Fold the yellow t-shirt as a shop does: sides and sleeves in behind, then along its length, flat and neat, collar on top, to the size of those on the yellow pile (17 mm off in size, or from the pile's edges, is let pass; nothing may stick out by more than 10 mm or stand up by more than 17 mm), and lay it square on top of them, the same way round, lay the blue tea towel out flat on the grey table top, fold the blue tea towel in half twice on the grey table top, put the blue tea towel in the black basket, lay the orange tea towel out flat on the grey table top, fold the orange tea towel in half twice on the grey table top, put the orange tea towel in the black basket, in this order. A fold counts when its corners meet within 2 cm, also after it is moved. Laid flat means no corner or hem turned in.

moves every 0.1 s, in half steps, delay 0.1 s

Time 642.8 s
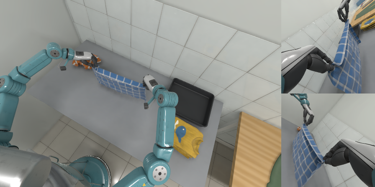C562 R515654345486593535465462586000t509545624i520549625m505552627e525648244 L435663385532594511411534470000t517458625i522444627m503454624e345648331

hold
hold
hold
hold
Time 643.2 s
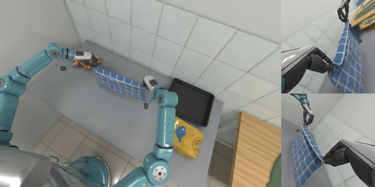C562 R515654345486593535465462586000t509545624i520549625m505552627e525648244 L435663385532594511411534470000t517458625i522444627m503454624e345648331

hold
hold
hold
hold
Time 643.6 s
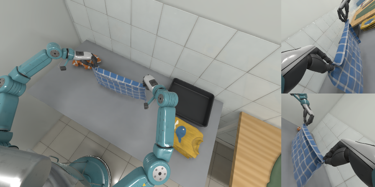C562 R515654345486593535465462586000t509545624i520549625m505552627e525648244 L435663385532594511411534470000t517458625i522444627m503454624e345648331

hold
hold
hold
hold
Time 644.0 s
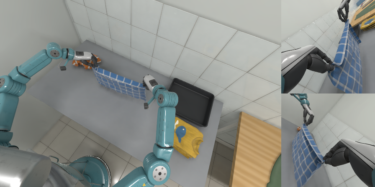C562 R515654345486593535465462586000t509545624i520549625m505552627e525648244 L435663385532594511411534470000t517458625i522444627m503454624e345648331

hold
hold
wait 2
R498500498 L498500498
R497502493 L497502495
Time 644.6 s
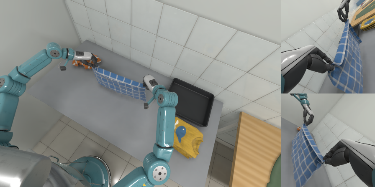C562 R515654345486593535465462586000t509545624i520549625m505552627e525648244 L435663385532594511411534470000t517458625i522444627m503454624e345648331

R496504487 L494502489
R493506481498500500500 L492504485500500502500
R488510474496500499500 L487506478497500504500
R483514467494500497500 L484510471497500506500
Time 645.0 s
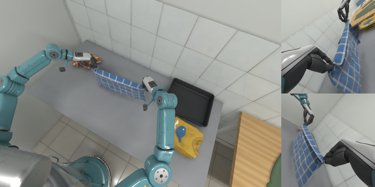C562 R514654343486593535465463586000t509545624i520549625m505552627e526649242 L434664382532594511411534470000t517458625i522444627m503454624e343649331

R482520461494500497500 L483514467
R480524457494500499500 L483518463499500506500
R478530456494500499500 L481524463497500508500
R478532458492500497500 L481526465497500508500
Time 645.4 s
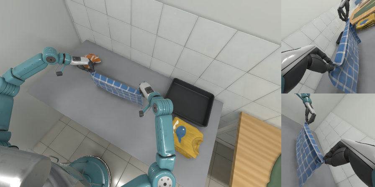C562 R510659335488594531465467588000t509545624i520549625m505552627e530651234 L431667375529595510410531469000t517458625i522444627m503454624e336649329

R480536459492500497500 L483530467497500506500
R480540461492500499500e513508464 L485534467497502506500
R482544461492500499500e511508465 L485538467497502506500e475502492
R481544463492500497500e511510467 L484540469497500508500
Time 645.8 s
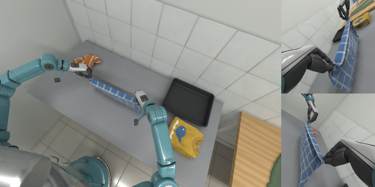C562 R505666326490596527465472589000t509545624i520549625m505552627e534653227 L427673368524597508408526469000t517458625i522444627m503454624e330651328

R481546463492500497500e508512471 L484538469499500508500
R483548463492500497500e509512469 L484540471499500508500
R483548463492498499500 L486540472497500506500
R483548465492500499500 L486542472497500506500
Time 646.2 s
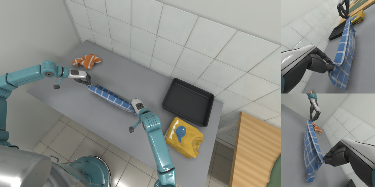C562 R501676318492597522464477591000t509545624i520549625m505552627e536655220 L424682361519598507407521469000t517458625i522444627m503454624e326652326

R483546465492500497500 L486542472497500506500
R481546463492500497500 L484540469497500508500
R481546463492500497500 L484538469497500508500
R483546465490500497500 L484538469499500508500
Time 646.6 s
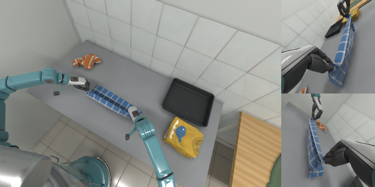C562 R497686310494598517464482591000t509545624i520549625m505552627e537658215 L420691355515599505407516468000t517458625i522444627m503454624e322655325

R483544465490500497500 L484538471499500508500
R483546465490500497500 L486538472497500508500
R483546465490500497500 L486540472497500508500
R483546467490500497500 L486540472497500508500
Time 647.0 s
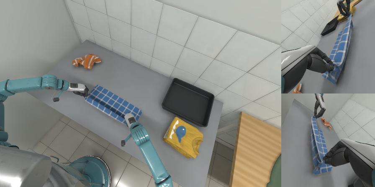C562 R494695303496599511464488592000t509545624i520549625m505552627e537660211 L418698349511599504406511468000t517458625i522444627m503454624e319657324

R483546467490500497500 L484538471499500508500e493502495
R485546467490500497500 L486540472499500508500
R485544467491500495500 L486538472497500508500
R484544469491500495500 L486540474497500508500
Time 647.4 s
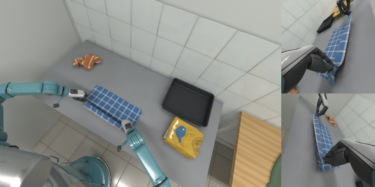C562 R490704296498600505463494593000t509545624i520549625m505552627e537663208 L414706342505600502405506468000t517458625i522444627m503454624e317658322

R486540474492500497500 L487534480499500506500
R489536476494500497500 L490530482499500506500
R493528481494500497500 L492524485499500506500
R496520487 L494518489
